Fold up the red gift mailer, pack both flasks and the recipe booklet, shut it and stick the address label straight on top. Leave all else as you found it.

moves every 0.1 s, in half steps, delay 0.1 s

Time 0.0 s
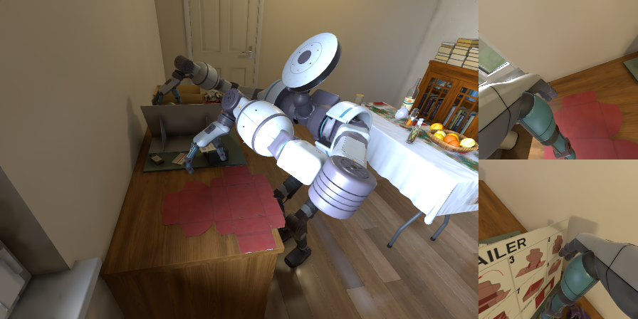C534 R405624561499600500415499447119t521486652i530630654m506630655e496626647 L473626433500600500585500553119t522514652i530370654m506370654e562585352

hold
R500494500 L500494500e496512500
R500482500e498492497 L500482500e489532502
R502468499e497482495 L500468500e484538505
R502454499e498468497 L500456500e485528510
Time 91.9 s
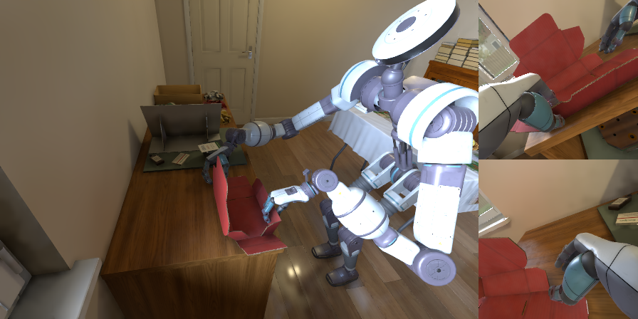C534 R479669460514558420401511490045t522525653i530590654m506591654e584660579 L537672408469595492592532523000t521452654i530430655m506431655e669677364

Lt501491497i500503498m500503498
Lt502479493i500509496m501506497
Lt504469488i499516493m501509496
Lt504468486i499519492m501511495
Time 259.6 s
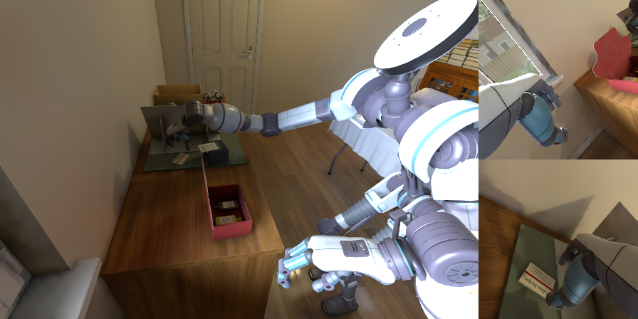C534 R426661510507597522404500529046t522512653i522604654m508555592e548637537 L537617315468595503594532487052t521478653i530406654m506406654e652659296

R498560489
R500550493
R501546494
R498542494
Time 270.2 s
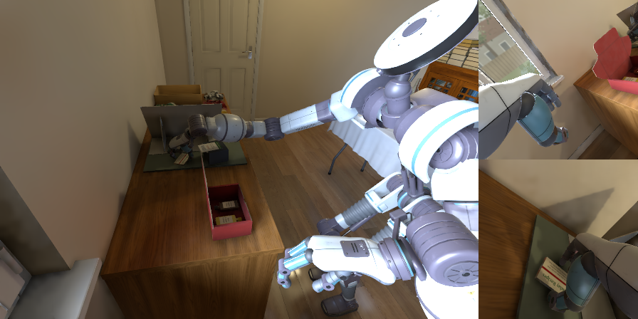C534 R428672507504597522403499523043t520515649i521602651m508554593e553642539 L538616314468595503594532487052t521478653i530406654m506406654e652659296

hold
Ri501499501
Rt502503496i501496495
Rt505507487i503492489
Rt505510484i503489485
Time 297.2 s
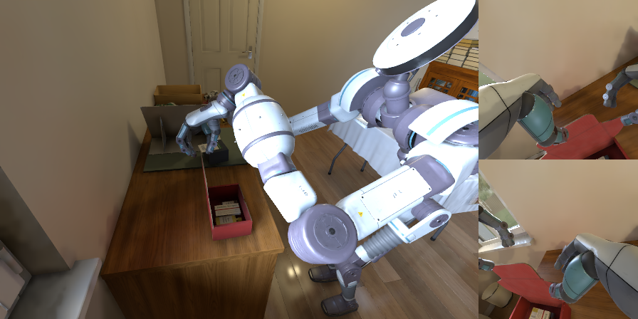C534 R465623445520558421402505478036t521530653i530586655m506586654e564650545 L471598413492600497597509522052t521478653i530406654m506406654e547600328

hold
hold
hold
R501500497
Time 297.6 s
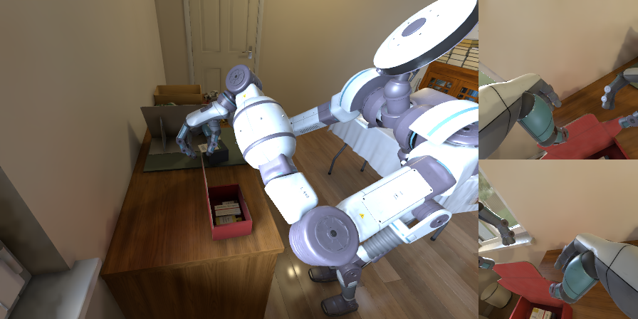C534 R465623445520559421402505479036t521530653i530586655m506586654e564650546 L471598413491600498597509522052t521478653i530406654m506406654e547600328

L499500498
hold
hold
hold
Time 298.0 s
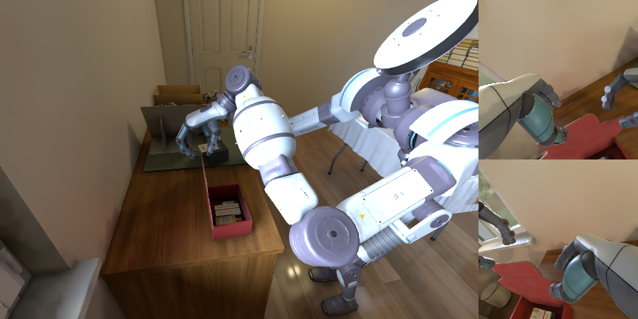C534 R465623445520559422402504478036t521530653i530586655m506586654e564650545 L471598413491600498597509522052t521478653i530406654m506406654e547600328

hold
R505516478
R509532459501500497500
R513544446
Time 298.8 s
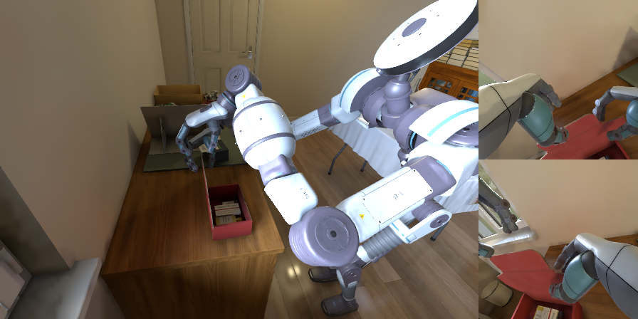C534 R468633433521559422403506478036t521530653i530586655m506586654e565656539 L471598413491600498597509522052t521478653i530406654m506406654e547600328

R508520471
R504514481
hold
hold
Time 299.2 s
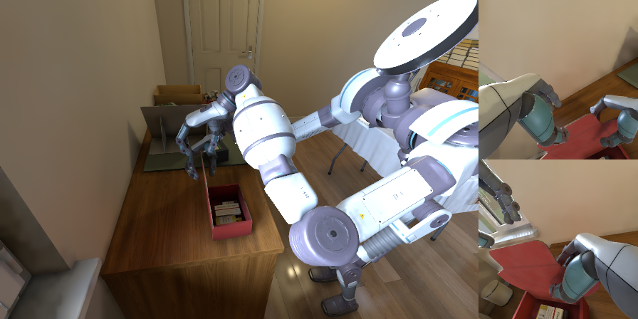C534 R469636428521559422403506478036t521530653i530586655m506586654e566657537 L471598413491600498597509522052t521478653i530406654m506406654e547600328

Rt500502500i500499500m500498500
Rt500505500i500495500m500495500
hold
Rt500504500i500495500m500495500
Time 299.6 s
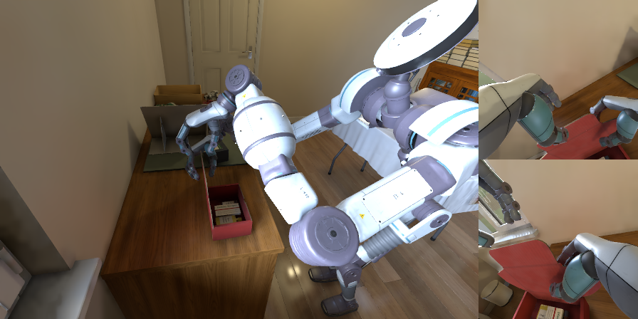C534 R469636428521559422403506478028t521534653i529582655m506582654e566657537 L471598413491600498597509522052t521478653i530406654m506406654e547600328

Rt500504500i500495500m500495500
Ri500495500m500495500
Rt500504500i500495500m500495500
Rt500504500i500495500m500495500
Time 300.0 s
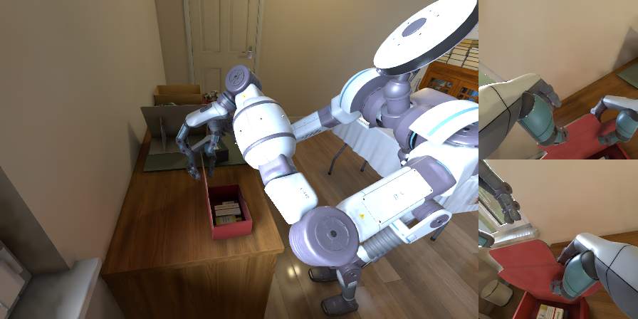C534 R469636428521559422403506478018t522538653i529576655m506577655e566657537 L471598413491600498597509522052t521478653i530406654m506406654e547600328

Rt500504500i500495500m500495500
Rt500504500i500495500m500495500
Rt500504500i500495500m500495500
Rt500504500i500495500m500495500
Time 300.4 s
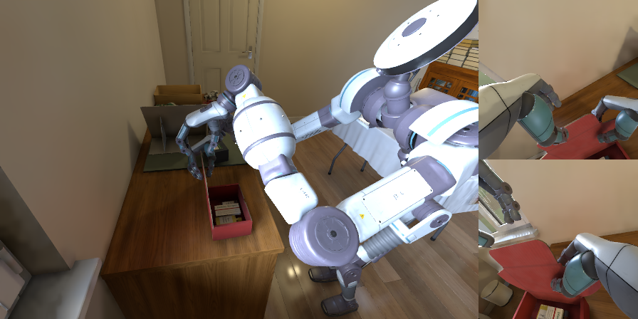C534 R469636428521559422403506478007t522542653i529570655m506570655e566657537 L471598413491600498597509522052t521478653i530406654m506406654e547600328

Rt500504500i500494500m500495500
Rt499504500m500495500
Rt499504500m500499500
Rt501510497i500493497m501497498
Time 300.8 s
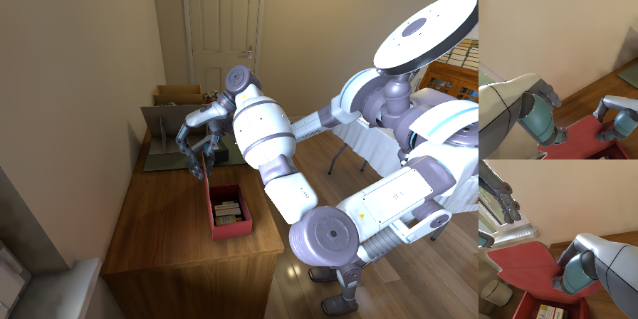C534 R469636428521559422403506478000t521545654i529566655m505567655e566657537 L471598413491600498597509522052t521478653i530406654m506406654e547600328

Rt502521492i500486494m501493496 L496502500502500499500
Rt504529487i499481491m501490494 L479506497502500496500
L460510493501500494500
Rt503528488i499480491m500489495 L449516490501500494500
Rt505528488 L451520491501500494500
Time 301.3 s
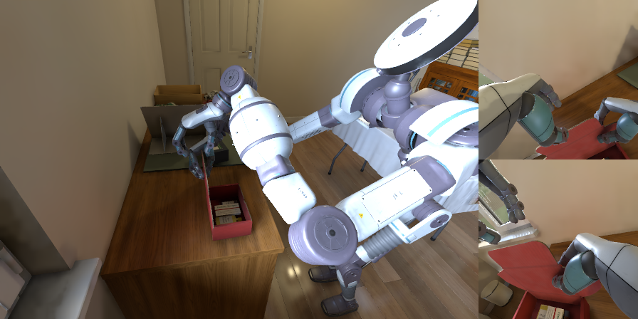C534 R469636428521559422403506478000t521548653i526564654m506566654e566657537 L465599412494600499597506522052t521478653i530406654m506406654e546600330

L463530495501500494500
L476536496502500496500
Rt503530487i491484492 L483542496502500496500e505514497
L485540495501500497500
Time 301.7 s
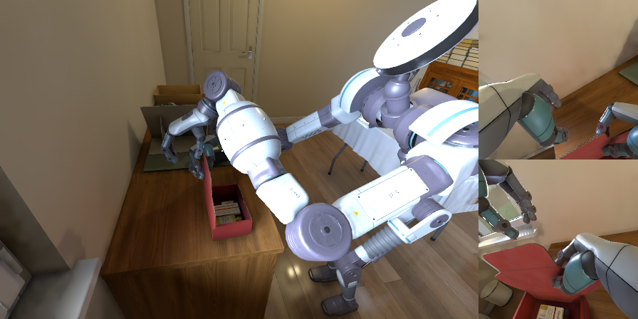C534 R469636428521559422403506478000t522546653i538561654m505565654e566657537 L459606411499600500598501522052t521478653i530406654m506406654e546603331

L491526496
L500512500
Rt505531487i491483491m502490495 L519500504500500507500
L541498509499500513500
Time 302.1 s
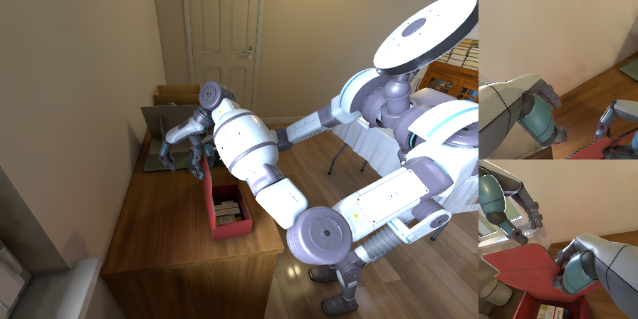C534 R469636428521559422403506478000t522546653i538561654m505565654e566657537 L457610410500600500598500522052t521478653i530406654m506406654e547604331

L552498512497500514500
Rt506531487i499483492 L552498512497500514500
L550506511497500514500
Ri501485493 L548512512497500514500t500502500e514512481
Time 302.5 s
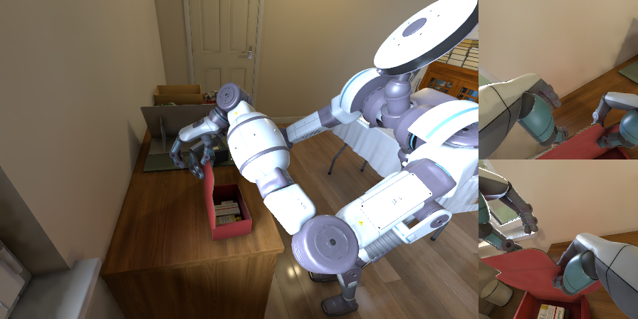C534 R470636428521559422403506478000t520546653i528562653m506566655e566658537 L467610412489599498597511522050t522477653i530406654m506406654e550608326

R498500501 L547516510496500512500
L547520510496500512500t499503500
Rt509531487i500487494m500486493 L545528511495500515500
L541532509495500515500t499505500
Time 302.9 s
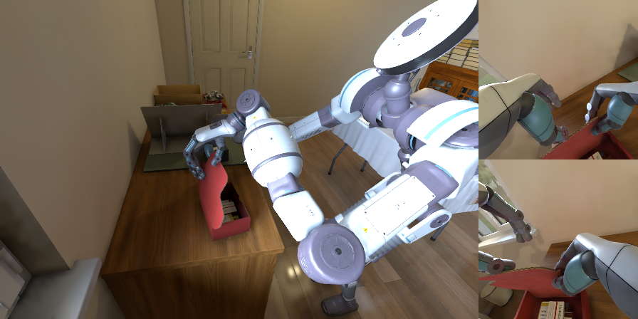C534 R470637428521559422403505478000t518545653i529560653m506569656e566658537 L476613414479598496595521522049t522476653i530406654m506406654e553612323

Rt511533487i501490496 L527524504498500511500t498506501
Lt498508501
Lt497509501
Rt513534486m502484492 Lt497510501
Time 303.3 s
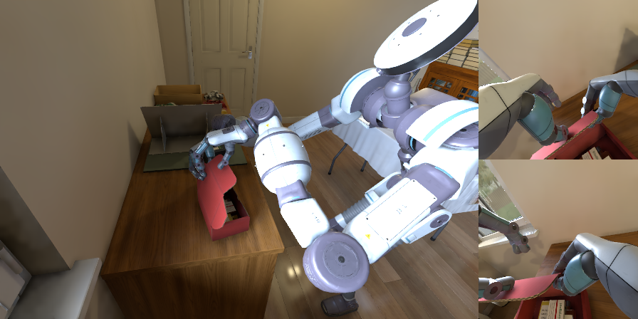C534 R470637428521559422403505478000t517544653i530557652m505569656e567658537 L480616415472596495594528522048t523474653i530406654m506406654e555614322

L501508502t497511501
L513522501498500504500
Rt514534486i499493497 L524536504495500510500t496512501
L521550503494500513500e519524485
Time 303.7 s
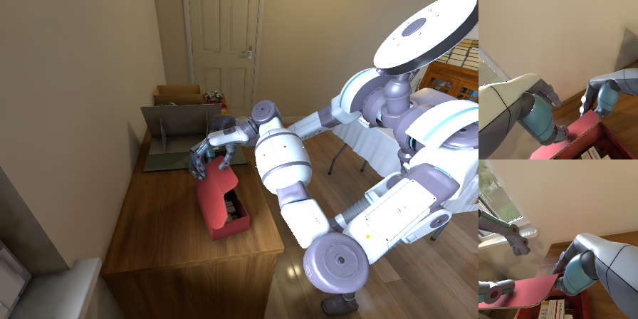C534 R470637428521559422403505478000t517544653i530557652m505569656e567658537 L482618416469595494592531522049t523475653i530406654m506406654e556616321

L508554502496502512500t496512501e521524484
Rt515534486 L492554498496502512500e519522485
L477548493496500512500t499507500e517520489
L467544493497500514500t501504500e515518493
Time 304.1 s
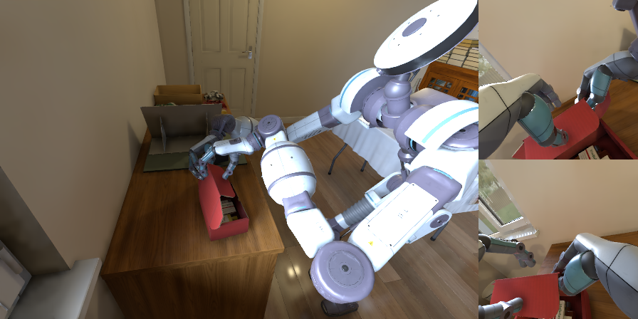C534 R469636428521558421403505477000t519544653i531558653m505567655e567658537 L482627416461592491590540520059t517485654i530406654m506406654e560620319

L461538491497500514500t503501500e513516491
L472528494t505497500
Rt514534485i498489494m502487493 L483518496t506494500
Lt508492501
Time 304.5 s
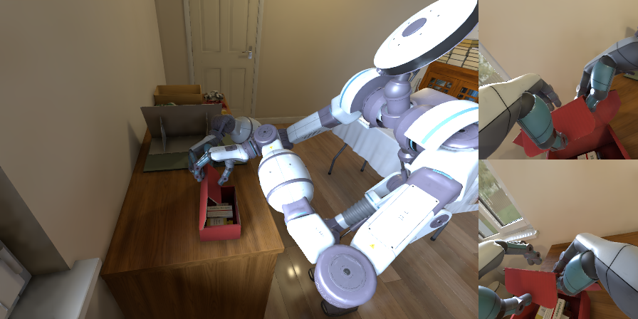C534 R469636428520558421403504478000t520545653i531560653m505566654e567658537 L477630415457590490588544519062t515488653i530406654m506406654e561621318

Lt509490501
Lt510490501
Rt514533485i499488495 L494508499t511489500
L511494502502498496500t512488500
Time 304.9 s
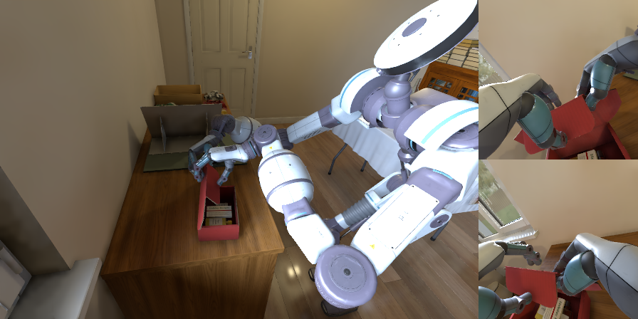C534 R469636428520558421402504478000t520545653i529562653m506567654e567658537 L478630414458590490588543519058t516484653i530406654m506406654e561621318

Rt511525490i500491496m500490495 L529476508504498488500t513488500
Rt503509498i501496499m500497499 L534450512505498482500t510491500e477476517
Rt498499500i501499499m500501500 L530430509505500478500e470462519
Ri500500499m500502500 L513410506505500475500t502494500e463450524
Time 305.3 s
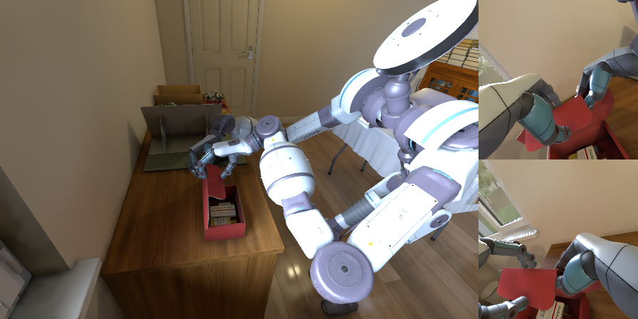C534 R469636428521558421403505478000t521544654i529563654m506566654e566658537 L484622416468595493592532521048t528474653i530406654m506405654e557617320

Rt499499500i500500499m500502500 L504410495505502475500t499498500e469450518
Rm500502500 L518436465503518479500t495504500
Rt500498499i500502500m500504500 L541476431499536484500t494506500
Rt500494499i500510500m500507500 L558500408499548487500t495506500
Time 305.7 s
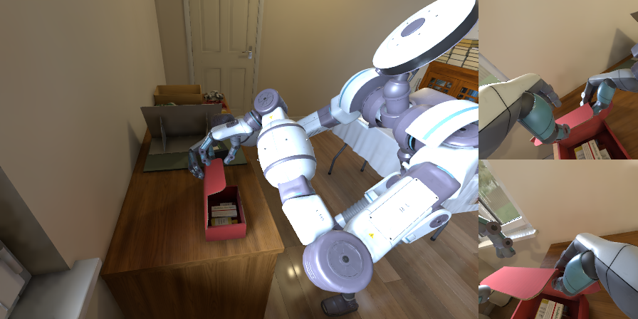C534 R469636428521558422403506478004t520542654i529564653m506569654e566658537 L489610410482598497598518510049t525475653i530406654m506406654e559611315

R500496500t501490499i500516500m500510500 L563502405500550488500t497503500e602498378
R495484522t501490500i500516501m500511500 L561502409501550487500e610490382
R487468546t501490500i500513501m500512500 L554504418501546487500
R486458559t500491500i501511501m500511500 L535502447502530492500
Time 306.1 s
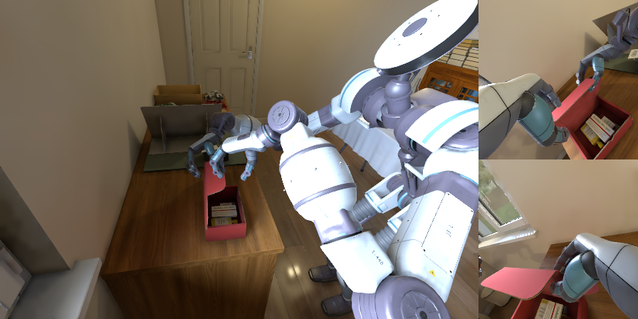C534 R468633432521559422403506478030t521532653i529582654m506582654e566655539 L502610392490599501596510476052t522478653i530406654m506406654e580610292

R484458557t500490501i501511501m500511501
R483458558i500509500m500509500
R483462556
R490476537i500502500
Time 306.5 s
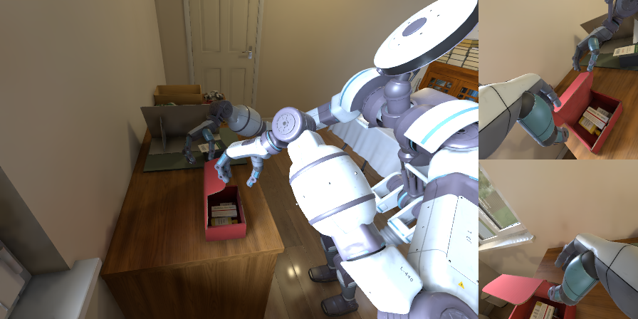C534 R465624444521559422403506478051t521522654i530593654m506594654e564650545 L504611390491600503595509471052t522478653i530406654m506406654e583609290

hold
hold
hold
R503504505503488524500 L487520454510526501500
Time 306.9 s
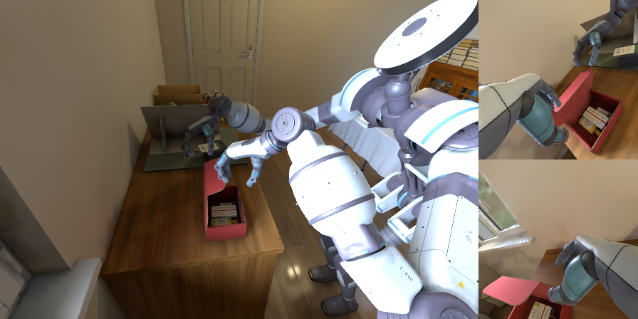C534 R465623445521559422403506478052t521522654i530594655m506595654e564649545 L504611390492600503595509471052t522478653i530406654m506406654e583609290

R508508512507476548500 L477536408518552503500
R512510511511470557500 L472544382521562508500
R513508509509470556500 L475538395520560513500
R511512514508470557500 L476538418513556525500
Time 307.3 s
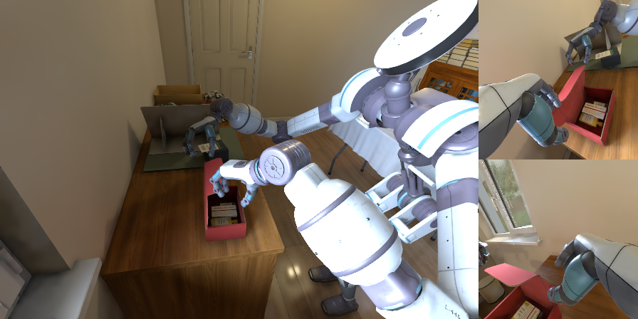C534 R466625448512569429412474460052t521522654i530594655m506595654e568652548 L499618371491598518577518438052t522478653i530406654m506406654e604612278

R510518520507470560500 L478538440506554536500
R513516520508468561500 L483536459501552547500
R514514517508468561500 L488534467498550553500
R514514515509468563500 L490534473498546556500
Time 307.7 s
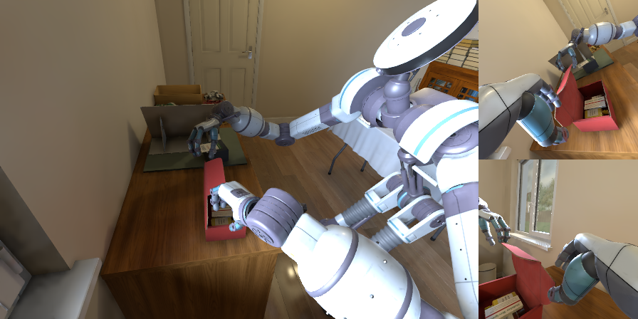C534 R468628452495575434441444442052t521522654i530594655m506595654e573656548 L495625362470592526540537416052t522478653i530406654m506406654e614619277

R514516515511468562500 L492536479498544556500
R512516516511466562500 L489536483496542557500
R512518519510466560500 L490536485494542558500
R512518519511466562500 L489534486494542558500
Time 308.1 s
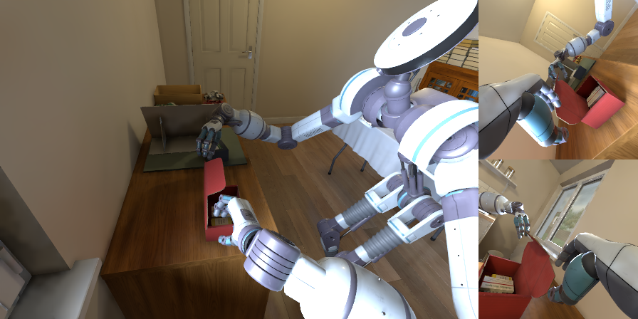C534 R470631455476573436485432429052t521522654i530594655m506595654e576660545 L492631359445574538496543410052t522478653i530406654m506406654e619631281

R514518517511468562500 L488536484494542558500
R511518517511468562500 L488536484496542557500e482556542
R511520517511466562500 L486536485496542557500e475546542
R512520519511466562500 L489526490496532545500
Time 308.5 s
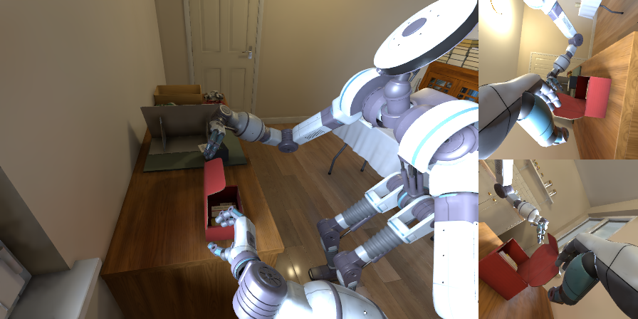C534 R471634459459562433531440426052t521522654i530594655m506595654e577662543 L489637356432549554455530416052t522478653i530406654m506406654e617644290

R512520519511466562500 L493514497
R510520520511468562500 L498504501498504504500
R510518520511468562500
R504520502510474546500 L495502510
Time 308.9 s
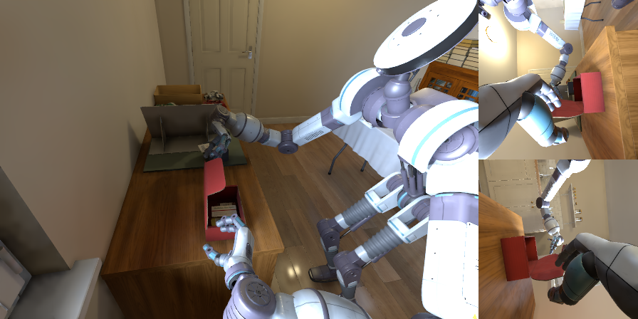C534 R473637463450546426568468434052t521522654i530594655m506595654e577663541 L488638356431543559446524419052t522478653i530406654m506406654e615646293

R495516477 L484508527
R486514456 L475514539
R486514452502500499500 L472514542
R482508450 L470510543
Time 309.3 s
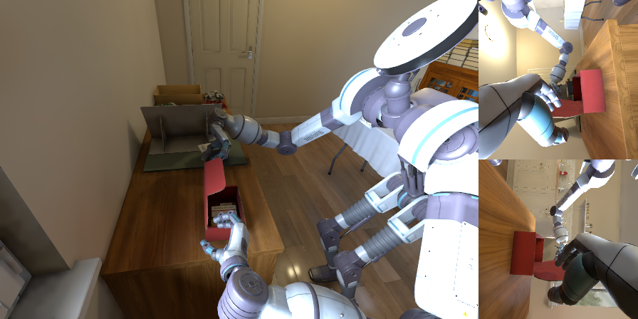C534 R471640456451543424575476438052t521522654i530594655m506595654e574663537 L484640362432543559446524419052t522478653i530406654m506406654e610648296

R477502446 L466502548e462504522
R481498444 L470498550
R493500448 L482498547
R503500453 L494500546
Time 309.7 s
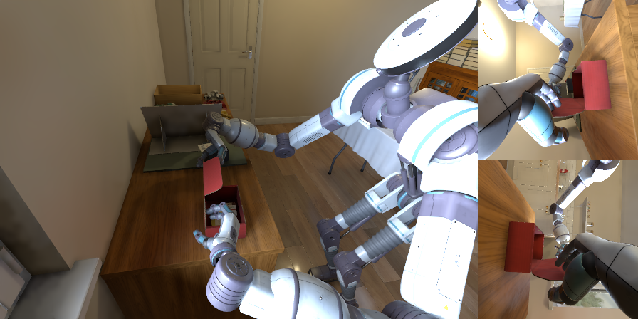C534 R468641445451543424574476438052t521522654i530594655m506595654e569664530 L478641372432544559446525419052t522478653i530406654m506406654e604649301

R507498455 L499500546
R511500465500510500500 L501500539500490500500
R512500478499526498500 L506502525499474498500
R519502488499536498500 L514500515502464499500e558508475
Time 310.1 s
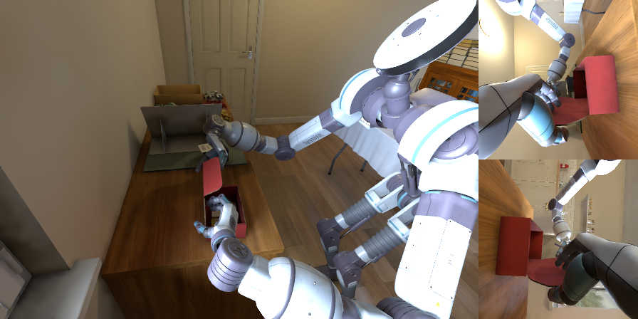C534 R469641438445544429569476432053t521521654i530594655m506595654e572667528 L478641379428544553453524415052t522478653i530406654m506406654e605651302

R521498492499540498500t501501499 L519498511502460499500e562504470
R521496492503538493500 L518496513500462493500m499500500
R518496491506536484500 L515496512498466485500
R513496491508532479500t501502500m499500501 L512494511498468478500
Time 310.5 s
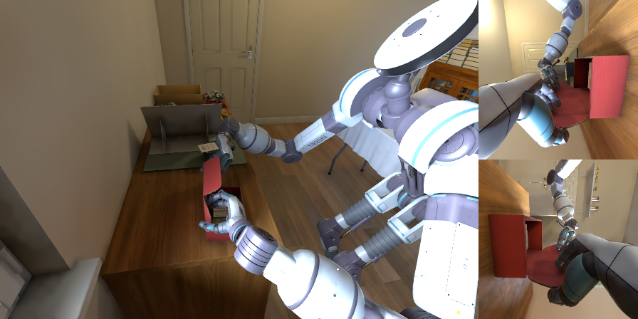C534 R473641437432549446548474416053t521520653i530594655m506595654e581672531 L481641381419549532478526406053t521480653i530406654m506406654e614650296

R513496491508530476500t500503500 L512496511498470475500t500498500
R515496490507530477500i500498500 L512494516501470476500
R516496488505532478500t500506500i500495500m500499500 L511496517502468477500
R511498488503526482500t500505500i500496500 L509498513501474483500t500497500
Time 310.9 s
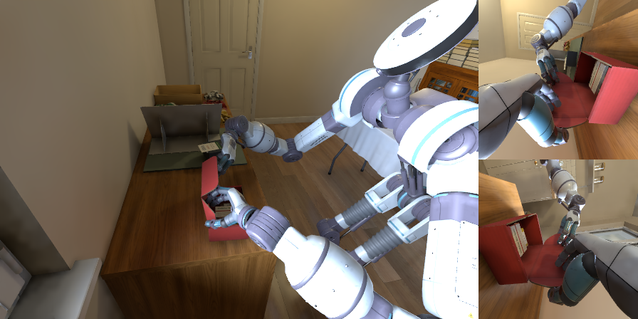C534 R475641436431563464524473407051t521522653i530592655m505594655e581671531 L483640383424563515503527404053t521480653i530406654m505406654e613644292

R506498494m500498500 L504498507
Rt500502500 L501500502501496497500
Rt500501500
Rt500499500i500501500 Lm501500500
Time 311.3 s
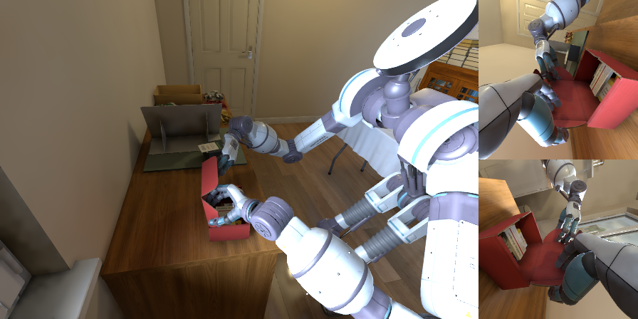C534 R476640435432566468518472406047t521524653i530590655m505593655e581672530 L484641384425566511510528404052t521478653i530406654m505406654e613645292

R504500495499510498500 L504500507502492499500
R510500486497524495500m500501500 L508500516505478497500t501498500
R519498481491524496500 L512498523511476498500
R523496480483512499500 L517496523517488504500
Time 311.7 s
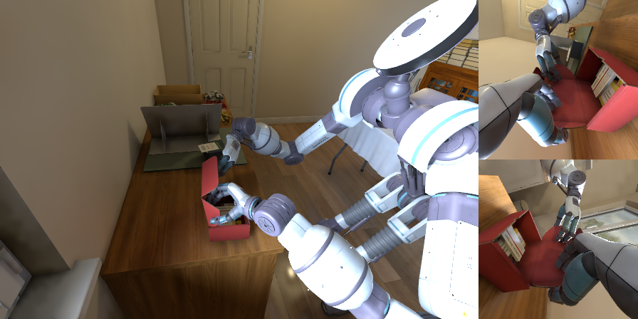C534 R478640433430566474507469405049t521522653i530591655m505593654e584675526 L485640386425566506520531407052t521478653i530406654m506406654e614649295

R524496485481494503500t501500500i500503500m500501500 L518498521517508508500m499500500
R523498488484476508500t501500500e522504512 L519500519514524510500
R518500491487466509500i500503500e507492522 L516500514511534510500t501497500
R515500493488462508500t501503500e496488519 L513500509511536510500
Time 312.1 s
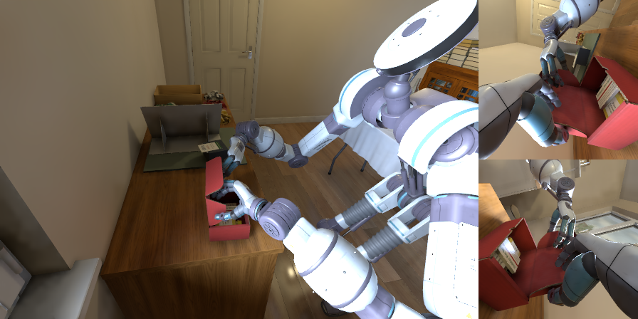C534 R483640430432560458519459411055t521519653i530593655m505594655e589677528 L489640390423560522506541409054t521480654i530406654m505406654e618647292

R513500494490460506500t501504500 L510502508508538509500t501496499
R511500495492460505500t501505500 L507502507507540507500t501495499
R507500496495460503500t502506500 L506500506505542504500
R505502497498458501500t501507500 L503500505503542501500
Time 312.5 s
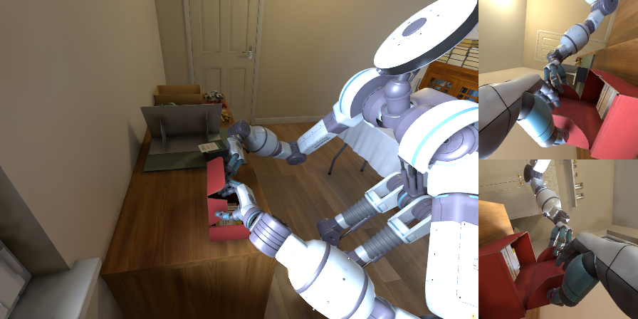C534 R486639429444555438544456422055t521519654i530594655m505594655e585674530 L491640392429555545480545413053t522479653i530406654m505406654e616648294

R502500496500458500500 L503498505500542500500t500495500
R502500496502458499500t501507499 L503498505497540499500
R502498496502468499500 L502498503497532499500
R501500497t501507499
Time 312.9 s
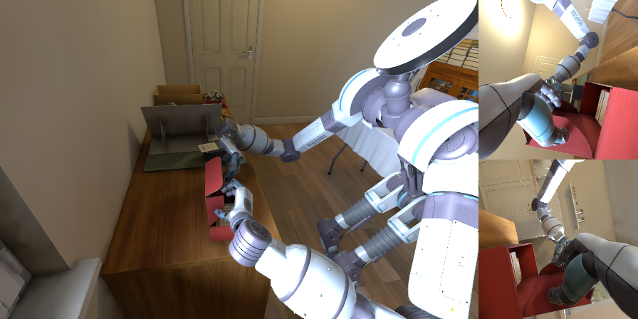C534 R487639428462555426563456436052t522522653i530594655m505594655e575669529 L492639393443555561458544421052t522478653i530406654m505406654e607649299

R510502515 L513502487
R524500544 L536502463
R532496569500498500500t499502500 L549496440
R530492580 L550490430e559480455
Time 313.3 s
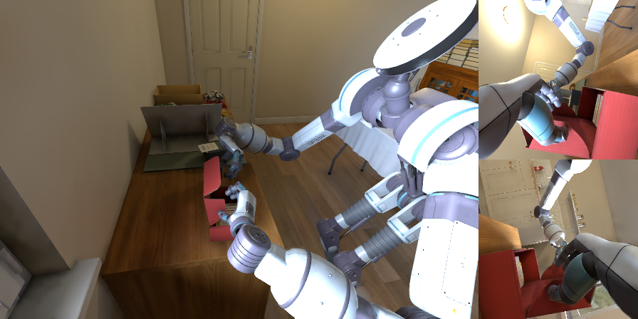C534 R491639436464555425564456437048t522526653i530594655m505594655e579669534 L498639387444555562456544421049t522475653i530406654m505406654e613648295

R517484586t499498500 L539484420t500501500e550472456
R503476593t499496500 L524476411t500503500e541468460
R492468588501502494500 L513470413501498494500e531464463
R487468577504508488500 L506468425500492488500e525462465
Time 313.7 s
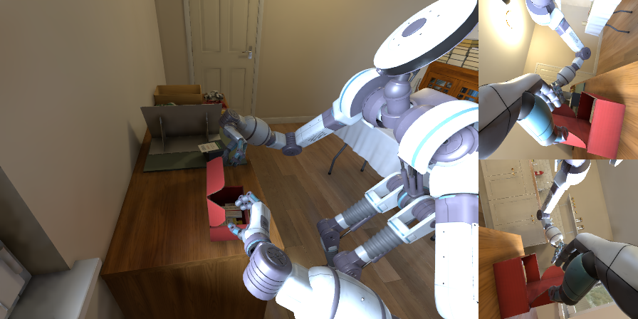C534 R492635454464556425563456437050t521523653i530594655m505594655e583665544 L504635370444555562457544421051t522477653i530406654m505406654e623642287

R486470552504516481500 L501470445500486481500
R485474529505520475500 L494472468500480474500t500501500
R485478510508524471500 L489476486499476469500
R482478502509526470500 L485478495501474468500
